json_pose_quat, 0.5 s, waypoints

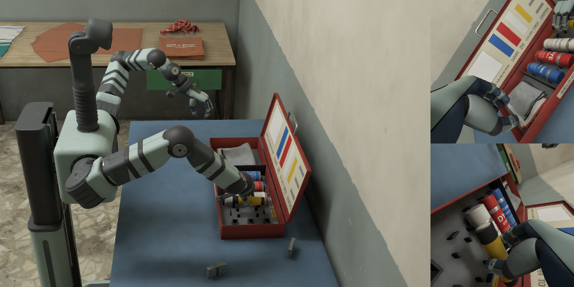R 566 -26 65, 26 13 -96, 6 99 15, 21, tips 12 21 104, 18 54 105, 3 55 105, -10 54 102. L 426 299 225, 9 -2 -100, -98 17 -9, 23, tips 13 -21 104, 18 -57 105, 3 -57 105, -11 -57 103. Base. Camera 316 -1406 1132, 8 85 -52, 100 -8 3
{"right": {"position": [0.566, -0.026, 0.065], "rotation": [0.127, 0.039, 0.989, 0.069], "gripper": 0.021, "thumb": [0.012, 0.021, 0.104], "index": [0.018, 0.054, 0.105], "middle": [0.003, 0.055, 0.105], "ring": [-0.010, 0.054, 0.102]}, "left": {"position": [0.426, 0.299, 0.225], "rotation": [0.029, -0.642, 0.765, -0.036], "gripper": 0.023, "thumb": [0.013, -0.021, 0.104], "index": [0.018, -0.057, 0.105], "middle": [0.003, -0.057, 0.105], "ring": [-0.011, -0.057, 0.103]}, "base": [0.000, 0.000, 0.000]}

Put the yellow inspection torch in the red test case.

{"right": {"position": [0.567, -0.026, 0.055], "rotation": [0.134, 0.018, 0.988, 0.071], "gripper": 0.006, "thumb": [0.012, 0.045, 0.096], "index": [0.017, 0.041, 0.101], "middle": [0.004, 0.046, 0.102], "ring": [-0.010, 0.050, 0.100]}, "left": {"rotation": [0.030, -0.642, 0.765, -0.036], "thumb": [0.013, -0.022, 0.104], "ring": [-0.011, -0.058, 0.103]}}
